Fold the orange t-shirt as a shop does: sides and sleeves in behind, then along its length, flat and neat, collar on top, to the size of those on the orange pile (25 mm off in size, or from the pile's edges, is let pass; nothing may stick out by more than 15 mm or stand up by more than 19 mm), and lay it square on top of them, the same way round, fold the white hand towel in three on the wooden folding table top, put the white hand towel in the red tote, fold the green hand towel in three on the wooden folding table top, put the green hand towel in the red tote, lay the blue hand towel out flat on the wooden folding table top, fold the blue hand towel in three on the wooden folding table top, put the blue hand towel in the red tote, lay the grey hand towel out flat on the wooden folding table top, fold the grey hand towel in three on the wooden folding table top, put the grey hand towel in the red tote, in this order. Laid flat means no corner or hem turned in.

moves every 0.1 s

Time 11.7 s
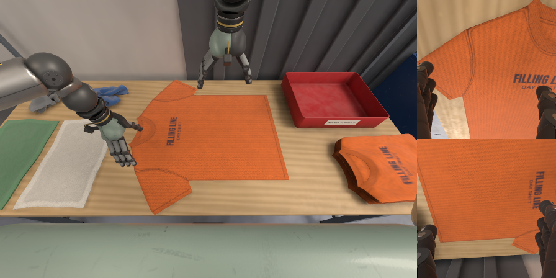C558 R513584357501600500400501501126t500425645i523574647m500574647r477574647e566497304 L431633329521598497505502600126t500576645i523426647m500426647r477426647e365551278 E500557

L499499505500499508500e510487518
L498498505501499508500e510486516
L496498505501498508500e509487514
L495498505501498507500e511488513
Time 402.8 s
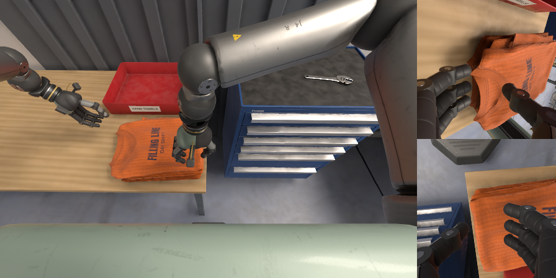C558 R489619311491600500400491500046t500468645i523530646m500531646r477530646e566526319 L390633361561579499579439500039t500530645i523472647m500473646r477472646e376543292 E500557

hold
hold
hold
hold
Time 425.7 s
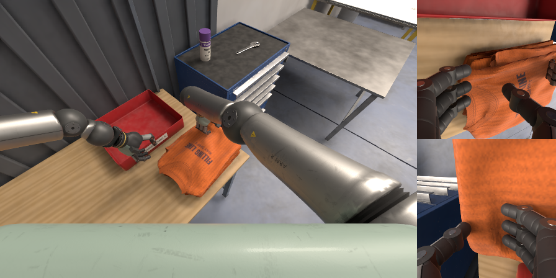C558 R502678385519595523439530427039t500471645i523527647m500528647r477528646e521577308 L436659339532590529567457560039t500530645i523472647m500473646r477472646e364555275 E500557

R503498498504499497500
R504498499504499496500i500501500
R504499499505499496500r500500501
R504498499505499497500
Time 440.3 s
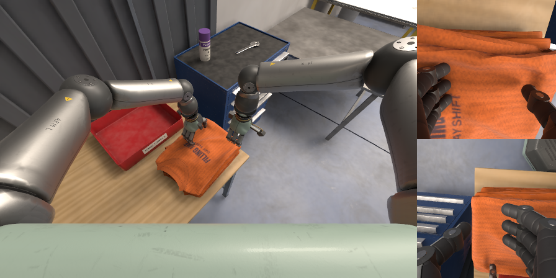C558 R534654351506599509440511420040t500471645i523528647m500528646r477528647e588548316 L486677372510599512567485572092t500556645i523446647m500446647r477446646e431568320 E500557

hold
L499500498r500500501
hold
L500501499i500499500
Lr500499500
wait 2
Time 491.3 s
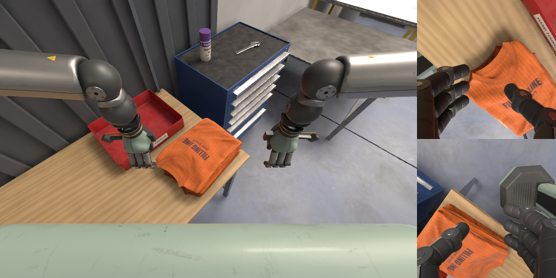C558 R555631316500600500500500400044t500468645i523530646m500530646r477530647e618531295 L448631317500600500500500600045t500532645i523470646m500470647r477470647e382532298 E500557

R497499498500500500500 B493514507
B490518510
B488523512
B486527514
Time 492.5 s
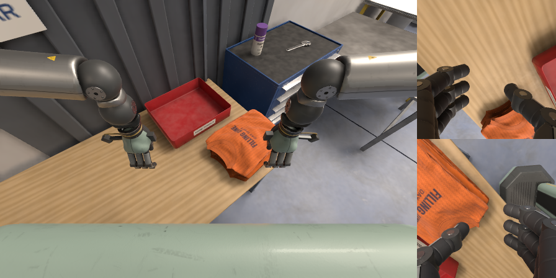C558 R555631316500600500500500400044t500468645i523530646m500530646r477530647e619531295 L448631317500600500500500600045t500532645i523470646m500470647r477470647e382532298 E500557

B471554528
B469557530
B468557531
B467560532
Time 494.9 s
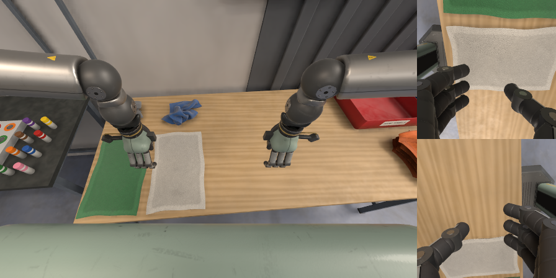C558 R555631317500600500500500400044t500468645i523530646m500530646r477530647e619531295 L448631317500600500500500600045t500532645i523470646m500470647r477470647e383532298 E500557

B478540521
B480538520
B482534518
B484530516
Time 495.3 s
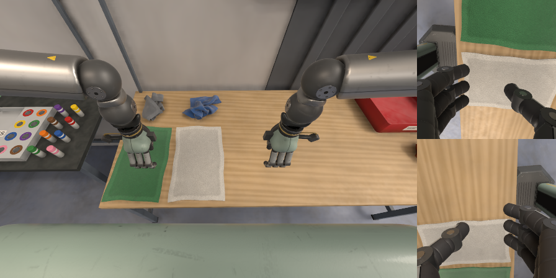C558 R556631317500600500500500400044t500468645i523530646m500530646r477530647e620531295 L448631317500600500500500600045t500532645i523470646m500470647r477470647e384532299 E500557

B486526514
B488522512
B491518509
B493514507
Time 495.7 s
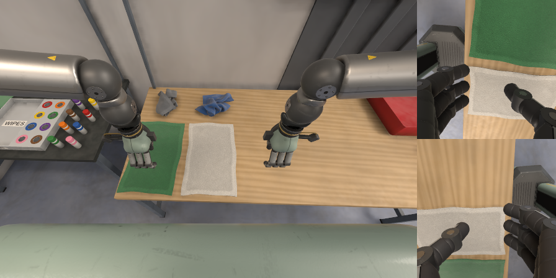C558 R556631317500600500500500400044t500468645i523530646m500530646r477530647e620531296 L448631317500600500500500600045t500532645i523470646m500470647r477470647e384532299 E500557

B495510505
B496506504
hold
hold
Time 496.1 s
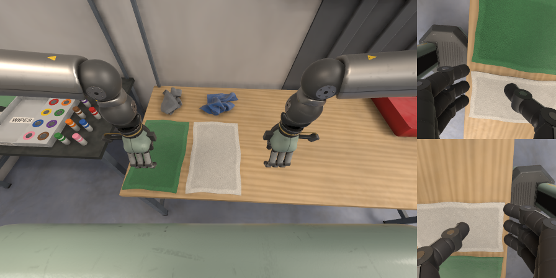C558 R556631317500600500500500400044t500468645i523530646m500530646r477530647e620531295 L448631317500600500500500600045t500532645i523470646m500470647r477470647e383532299 E500557

hold
hold
hold
hold
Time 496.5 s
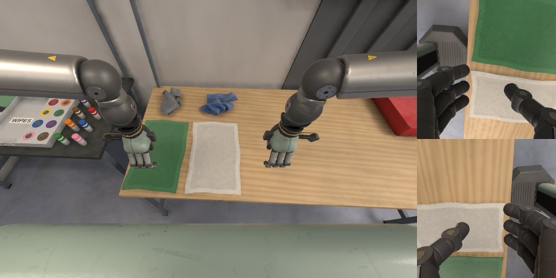C558 R555631317500600500500500400044t500468645i523530646m500530646r477530647e619531295 L448631317500600500500500600045t500532645i523470646m500470647r477470647e383532298 E500557

L499500498
R500504499e499505501 L500504499e501505501
R500511499e499512501 L500511499e501512501
R500518499e499519501 L500518499e501519501
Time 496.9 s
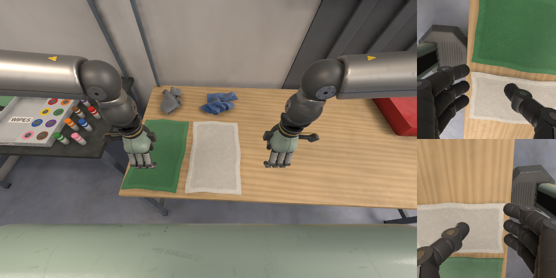C558 R555631317500600500500500400044t500468645i523530646m500530646r477530647e619532295 L448631317500600500500500600045t500532645i523470646m500470647r477470647e383533299 E500557

R500524499e499523502 L500523499e501523501
R500525499e499524502 L500525499e501524502
R500521499e499521501 L500521499e501522501
R500520499e499521501 L500520499e501521501
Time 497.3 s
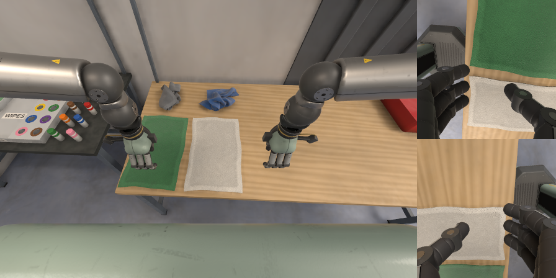C558 R555633317500600500500500400044t500468645i523530646m500530646r477530647e619532295 L448633317500600500500500600045t500532645i523470646m500470647r477470647e383533299 E500557

R500519498e500521501 L500519499e501520501
R500516499e500518500 L500516499e501518500
R500519499e499520500 L500519499e501520500
R500521499e499522501 L500521499e501523501
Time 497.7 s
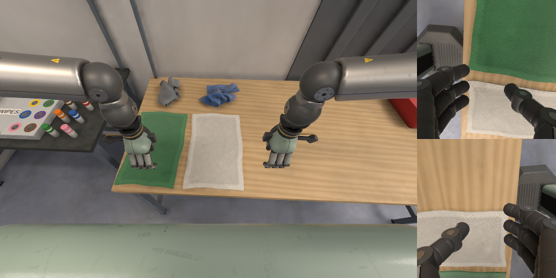C558 R555633317500600500500500400044t500468645i523530646m500530646r477530647e619532296 L448633317500600500500500600045t500532645i523470646m500470647r477470647e383533299 E500557

R500519499e499520501 L500519499e500521501
R500512499e500516499 L500512499e500515499
R500505499 L500505499e500508499
hold
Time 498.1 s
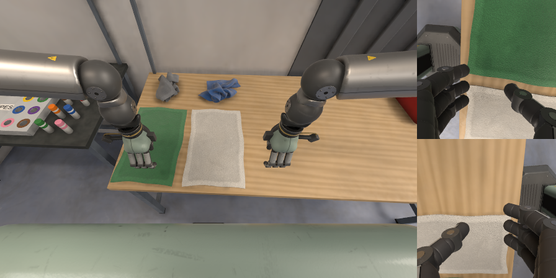C558 R555631317500600500500500400044t500468645i523530646m500530646r477530647e619531295 L448631317500600500500500600045t500532645i523470646m500470647r477470647e383532298 E500557

hold
L500500498
R500500499
R499500499t500501500i500499500m500499500r500499500 L502501499t500498500i500501500m500501500r500501500
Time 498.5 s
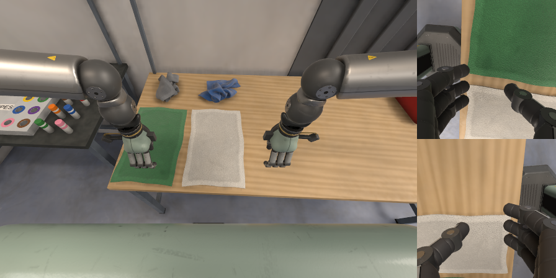C558 R555631317500600500500500400044t500468645i523530646m500530646r477530647e619531295 L448631317500600500500500600045t500532645i523470646m500470647r477470647e383532299 E500557

R493505498t500503499r500498500 L510505498t500497500
R486510497500501500500t500501500r500499500 L518510498t500499500
R482514496 L525514499500501500500
R479517496500501500500 L530517498500502500500
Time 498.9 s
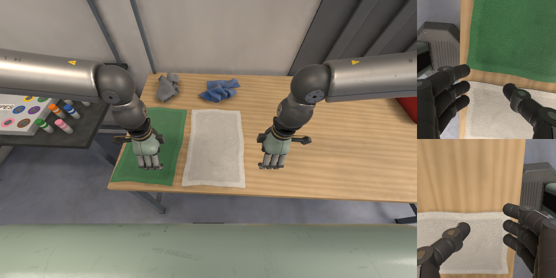C558 R550635316500600500499500400042t500469645i523529646m500529646r477529647e615533300 L455635317500600500501500600042t500531645i523471646m500471647r477470647e390534305 E500557

R477519496 L533519497
R475520495500501500500 L535520497500501500500
R475520494501502500500 L536520497e536513521
R475520494e476513517 L535520497501501499500e536513518
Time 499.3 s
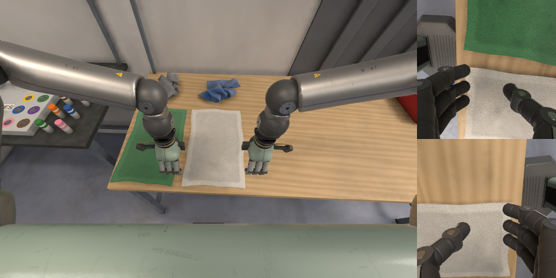C558 R540644314501600500497500400043t500469645i523529646m500529646r477529647e604539308 L470644316500600499503501600043t500531645i523471646m500471647r477471647e405539314 E500557

R478521495500502501500e475513515 L531522497501502500500
R481524495 L526524497
R486528494 L518527496
R492529495 L511528495500500499500
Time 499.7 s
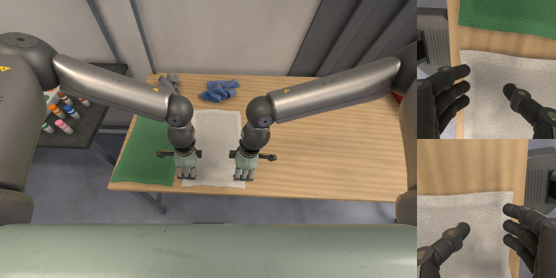C558 R532655313500600500495500400043t500469645i523529646m500529646r477529647e595547314 L481655315499600500505500600043t500531645i523471646m500471647r477471647e418548320 E500557

R496528495 L505528495
R499523496 L500524496
R499513497 L499514497
R500504498
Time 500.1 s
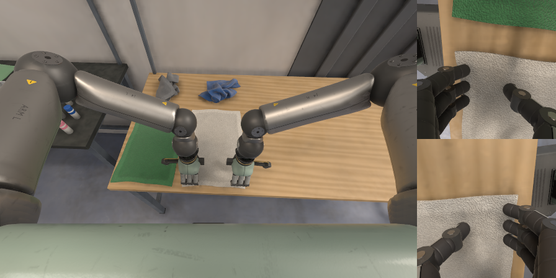C558 R530665311500600500495500400043t500469645i523529646m500529646r477529647e593554315 L483665314500600500505500600043t500531645i523471646m500471647r477471647e420556320 E500557

hold
hold
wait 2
R499499500
R498499500
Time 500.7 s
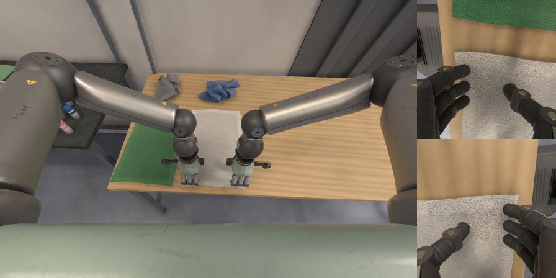C558 R530665311500600500495500400043t500469645i523529646m500529646r477529647e593554315 L483665314500600500505500600043t500531645i523471646m500471647r477471647e420556320 E500557

hold
hold
hold
R501506499 L500506500
R501512500501500499500 L500512501500501500500
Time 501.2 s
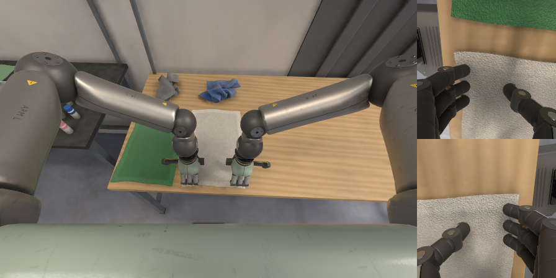C558 R530666312500600500495500400043t500469645i523529646m500529646r477529647e592555315 L483666314500600500505500600043t500531645i523471646m500471647r477471647e420556320 E500557

R501509500 L500509501
L500503500
hold
hold
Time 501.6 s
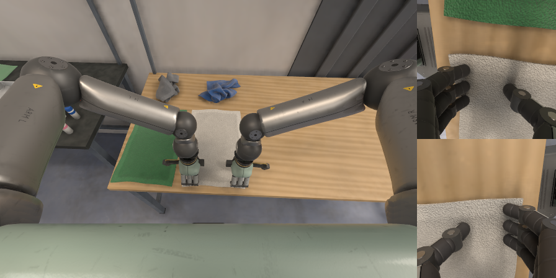C558 R531669312501600500495500400043t500469645i523529646m500529646r477529647e592557315 L483669314500600500506500600042t500531645i523471646m500471647r477471647e421558320 E500557

hold
hold
R500500499
R500501499 L500501499
R500502499 L500502499
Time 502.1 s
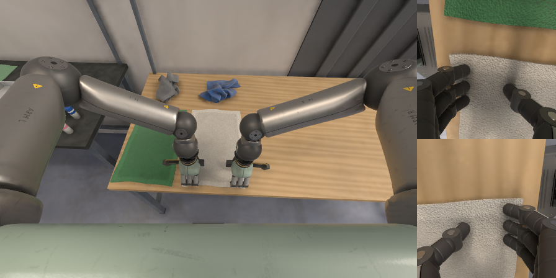C558 R531669312501600501495501400043t500469645i523529646m500529646r477529647e592557315 L483669314500600500506500600043t500531645i523471646m500471647r477471647e421558320 E500557

R500502499 L500502499
R500502499 L499502499
R500502499
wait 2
Ri500500501 L500502499t500499500
hold
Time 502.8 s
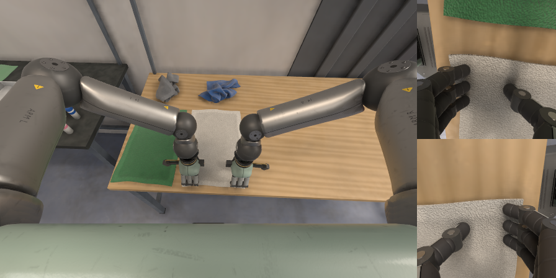C558 R531670312500600500495500400042t500469645i523529646m500529646r477529646e592557315 L483670315500600500506500600042t500531645i523471646m500471646r477471646e421559320 E500557

hold
Li500500501m500499500
Rm500501501
Lm500499501
hold
Rt500503500i500496500m500497500r500497500 Lt500496500i500504500m500503500r500503500
Rt500505500i500495500m500495500r500495500 Lt500495500i500505500m500505500r500505500
Ri500495500m500495500 Lt500495500i500505500m500505500
R500502500t500505500i500495500m500495500r500495500 L499501500t500495500i500505500m500505500r500505500
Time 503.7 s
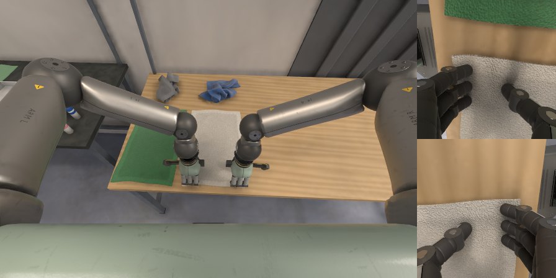C558 R531670312500600500495500400036t500472645i523525647m500526647r477526646e592557316 L483670315500600500506500600036t500528645i523474647m500475647r477474646e421559320 E500557

Rt500505500i500495500m500495500r500495500 Lt500495500i500505500m500505500r500505500
Rt500505500i500495500m500495500 Lt500495500i500505500m500505500
Rt500505500i500495500m500495500r500496500 L500502500t500495500i500505500m500505500r500505500
Rt500505500i500495500m500495500r500496500 Lt500495500i500505500m500505500
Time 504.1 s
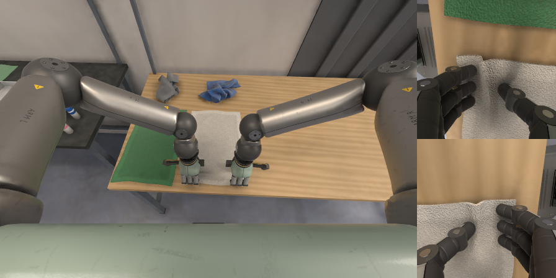C558 R531670312500600500495500400027t500477645i523520647m500521646r477521646e592557315 L483670315500600500506500600026t500523645i523480647m500480646r477479646e421559320 E500557

Rt500505500i500495500m500495500r500496500 Lt500495500i500505500m500505500r500504500
Rt500505500i500495500m500495500r500496500 Lt500495500i500505500m500505500r500504500
Rt500505500i500495500m500495500r500496500 Lt500495500i500505500m500505500r500504500
Rt500505500i500495500m500495500r500496500 Lt500495500i500505500m500505500r500504500
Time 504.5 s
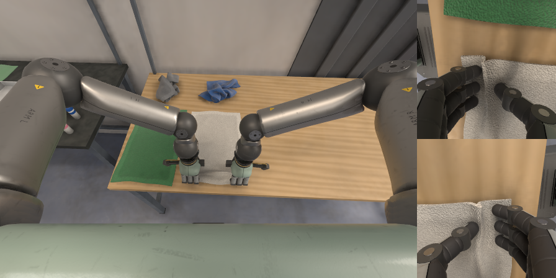C558 R531670312500600500495500400020t500481645i523516647m500518647r477518646e592557316 L483670315500600500506500600017t500519645i523484646m500484646r477483646e421559320 E500557

Rt500505500i500495500m500494500r500496500 Lt500495500i500505500m500505500r500504500
R500501499t500505500i500495500m500495500r500496500 Lt500495500i500505500m500505500r500504500
Rt500505500i500495500m500495500r500496500 Lt500495500i500505500m500505500r500504500
R500502500t500506500i500495500m500494500r500496501 Lt500494500i500505500m500505500r500504500
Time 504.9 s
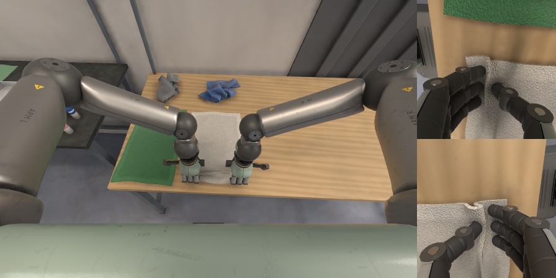C558 R531669312500600500495500400010t500485645i523510647m500513647r477513646e592557315 L483670315500600500506500600008t500515645i523490646m500489647r477488646e421559320 E500557

Rt500506499i500494499m500494499r500496500 L499501499t500494499i500505500m500506499r500504500
Rt500501499i500494499m500498499r500495500 Lt500499499i500505500m500507499r500505500
Ri500494500r500494500 L499502500i500505500m500502499r500505500
Ri500495500r500494500 Li500505500r500505500
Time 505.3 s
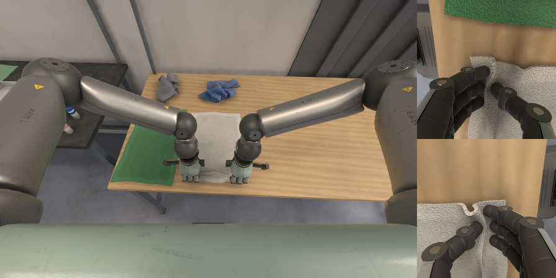C558 R530669312500600500495500400008t500486646i523505647m500511647r477509647e591557316 L483670315500600500506500600006t500514646i523495647m500491648r477492647e421559320 E500557

Ri500495500m500499500r500494500 L499502500i500505500r500505500
Rr500493499 Lr500506500
R501501500t500502499i500499499r500498499 Li500501499r500504499
Rt500508497i500496498m500497499r500496498 Lt500493498i500504498m500504499r500503498
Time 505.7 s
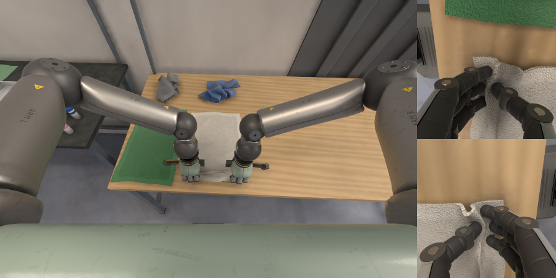C558 R530669312500600500495501400009t500485645i523502647m500511647r477505647e592557316 L483670315500600500506500600007t500515645i523498647m500491647r477496647e421559320 E500557

R500502500t500514495i500494497m500494498r500493497 Lt500487495i500507497m500507498r500505497
Rt500517493i500492496m500492497r500491496 Lt500484493i500509496m500509496r500507496
R501502499 Lt500485493
Rm500492497 Lr500507497
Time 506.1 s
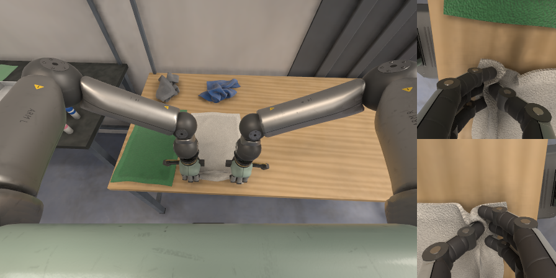C558 R530669312500600501495501400005t500488645i523499645m500510646r477503646e592557315 L483670315500600500506500600004t500512644i523503645m500490647r477497646e421559320 E500557

hold
hold
L499502499
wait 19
R501497499499501500500 L498497500
R502491500498501500500 L498490501499499500500
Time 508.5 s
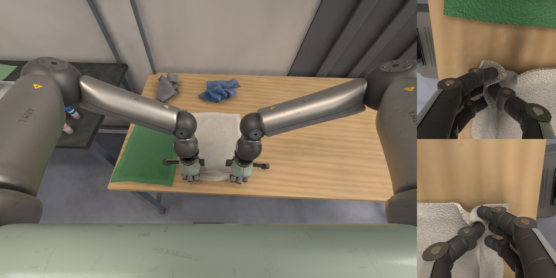C558 R530668312500600500495500400004t500489645i523498645m500510646r477503646e592557315 L483668315500600500506500600003t500511644i523505644m500490647r477498646e421558320 E500557

R502486503497500500500 L499485503498499501500
R501482505497500499500 L499482504498499501500i500502499
R502481507497500499500 L499481507497500500500
R502481509496500500500 L498481509496500500500
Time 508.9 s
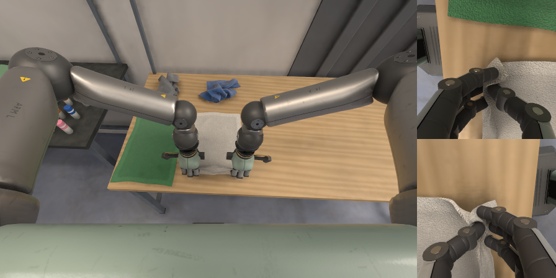C558 R531661315500600495495495400004t500489645i523497645m500510646r477503646e593552315 L483661317500600496505504600003t500511644i523505644m500490647r477498646e420554320 E500557

R502483510495500500500 L498482511495500501500
R502484512495501500500 L499483513495500501500
R502486511496501500500 L499486512496500500500
R502489509497500500500 L499489509497499500500
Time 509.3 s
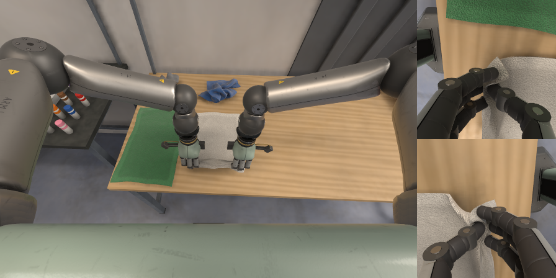C558 R531655320499599489494489401004t500489645i523497645m500511646r477503646e594548314 L483655322500599489505511599003t500510644i523505644m500490647r477498646e419549320 E500557

R501493505 L498493504
L498497501
hold
hold
hold
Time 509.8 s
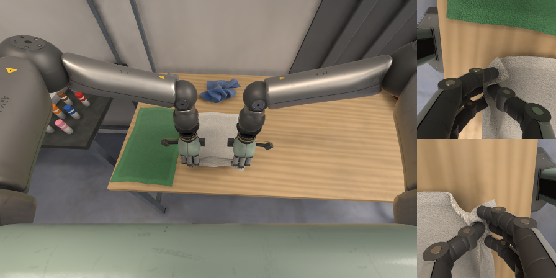C558 R531654321499599488495488401004t500489645i523497645m500511646r477503646e594547314 L483654323500599488504512599003t500510644i523505644m500490647r477498646e419548320 E500557

Re493489502
Re489480503
Re486477503 L498499499
Re484476503
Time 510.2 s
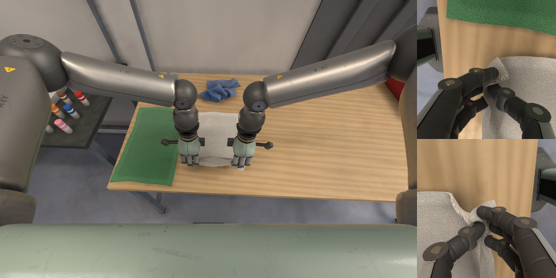C558 R531653321499599488495488401004t500489645i523497645m500511646r477503646e591539315 L483653323500599488505512599003t500510644i523505644m500490647r477498646e419548320 E500557

R501499501499500499500e485482503 L498499502499500500500
R501499506497500500500e491493502 L499499507497500501500
R502499511495500500500e495503502 L500499511495500501500
R502499515493500500500e495508503 L501499515493500501500
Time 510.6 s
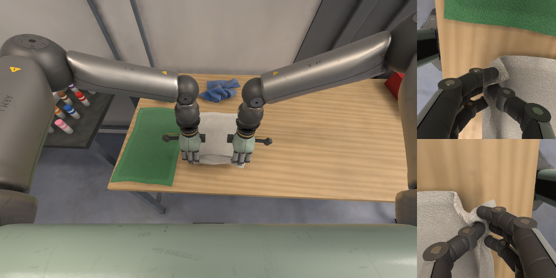C558 R531653323499599484495484401004t500489645i523497645m500511646r477503646e587535316 L484653326499599484505516599003t500510644i523505644m500490647r477498646e421548321 E500557

R502499517492500500500 L500500518492500501500
R501501518491500500500 L500501518492500501500
R501503518491500500500 L500503517491501500500
R501506516491500500500 L500506517491500500500
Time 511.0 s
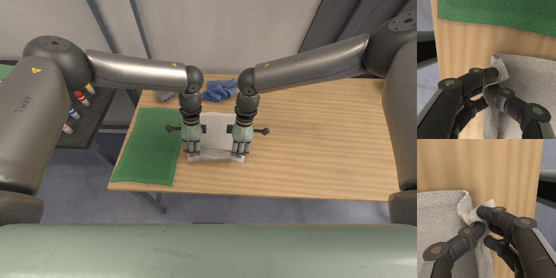C558 R531654331499596471495471404004t500489644i523497645m500511647r477502646e582539318 L484654333498596471505529596003t500510644i523505644m500490647r477498646e429549322 E500557

R501509515491500500500 L500509516491500501500
R502512515491500500500 L500511515491500501500
R502514514492500500500 L500513514492500501500
R501514514493500500500 L500514513493500501500
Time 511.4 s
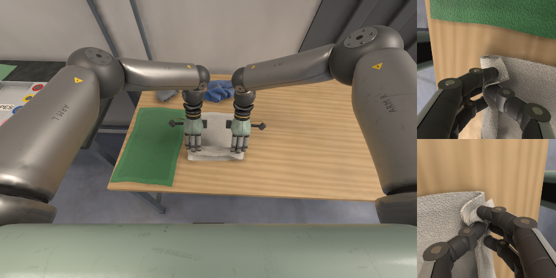C558 R532659338498590457495457410004t500490644i523498645m500511647r477502646e571545321 L485659341497590457505543590003t500510643i523505644m500490647r477498646e443555322 E500557

R501513512494500500500 L499514512493500501500e548516493
R501513510494500500500 L498514511494499500500e548517492
R502513509494500500500 L499509510496500500500
R501510508496500500500 L499504505
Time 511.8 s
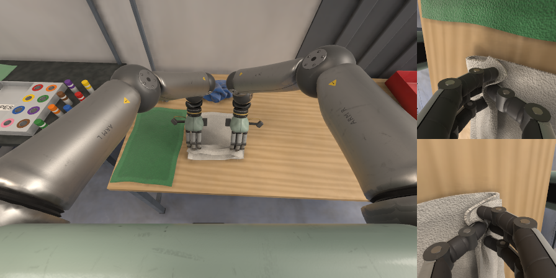C558 R532664343497586449496449414004t500490644i523498645m500511647r477502646e558554321 L485664345497586450504550586002t500510643i523505644m500490647r477498646e461562319 E500557

R500508505i500495498 L499502501e515514494
R500503502 Le508509497
R501501499500500499500
Rr500494497
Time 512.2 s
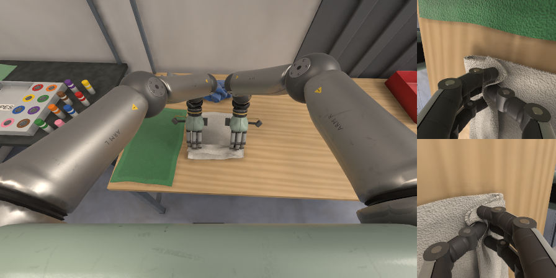C558 R532666345498585447496447415004t500490644i523497645m500511647r477502646e554557321 L485665346497586450505550586002t500510643i523505644m500490647r477498646e465565318 E500557

hold
hold
R501499497503501500500t500510495i500498499m500493497r500497498 L498500498501499500500t500491496i500499500m500508497r500503498
R500496497506501499500t500496499i500514502m500505500r500511501 L498500499503499500500t500505500i500484503m500495499r500489501e490495504
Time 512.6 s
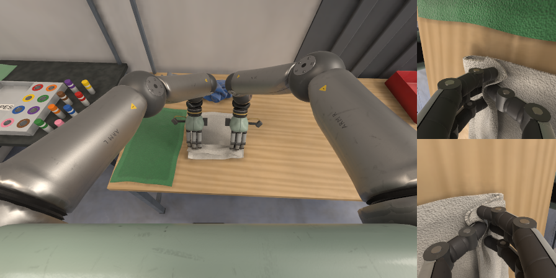C558 R532666345497586449495449414004t500490644i523498645m500511647r477502646e556557321 L485665347497587450504550587003t500510643i523505644m500490647r477498646e464565318 E500557

R501494498508500499500t500478501i500527502m500518500r500524501 L498498498505500500500t500522502i500465504m500479500r500476502e480488507
R500492498508500499500t500472501i500537501m500521500r500528501 L498494498507500500500t500529502i500463502r500473501
R499492498508500500500t500475501m500520500e521493499 L499493498508500499500t500525501m500480500
R498493499508500500500m500513500r500516500e520499498 L500492499509500499500t500515500i500485499m500487499r500484499
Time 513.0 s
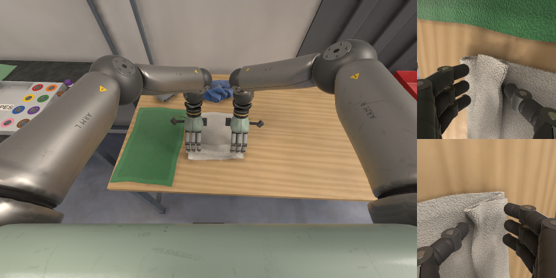C558 R532663345498592461495461408050t500465645i523533647m500533647r477530647e566551321 L485663347497592460504540591050t500535645i523467647m500468647r477471647e452558321 E500557

R500495500508500500500e518499498 L501494500508500499500
R500495501508500500500e515497498 L501495501508500499500
R500495503508500499500e510497499 L500495502508500500500m500499500
R500495504508500499500 L500495503508500500500
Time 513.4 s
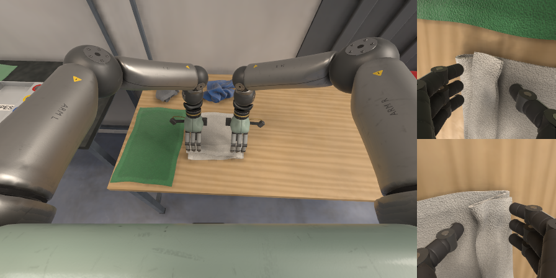C558 R532662346499596472495472404059t500461645i523537647m500537647r477537647e573550320 L485662348498596471505529596059t500539645i523463647m500462646r477463647e442554322 E500557

R500496505508500500500 L500496505508500499500e487500500
R499495507508500500500 L500495507508500499500e488503500
R500495509508500500500 L500495509508500499500e492499501
R500494511508500500500 L501494511508500499500e495496500
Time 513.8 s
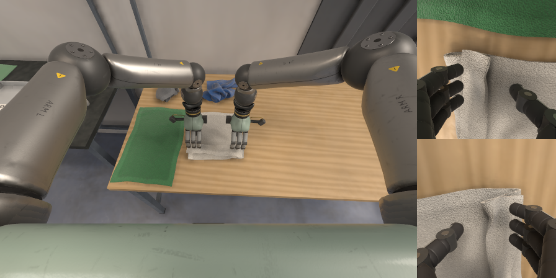C558 R532660350499599484495484401059t500461645i523537647m500538647r477537647e578547320 L485660353499599483505517598060t500539645i523463647m500462646r477463647e437552322 E500557

R501493512508500499500 L501493512508500500500
R501491514508500499500 L500491513508500500500
R501488514507500500500 L500489514508500500500
R500485513507500500500 L500485514507500499500
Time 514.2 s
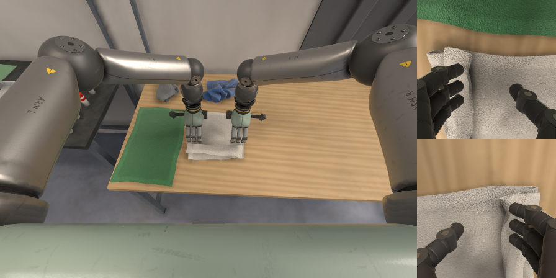C558 R533656357500600495495495400059t500461645i523537647m500538647r477537647e579544319 L485656359499600495505505600060t500539645i523463647m500462646r477463647e435550322 E500557

R500483511506500500500 L501482511505500499500
R500481509504500500500 L500481508504500500500
R500480507 L500481507
R500482505501500500500 L500483505501500500500
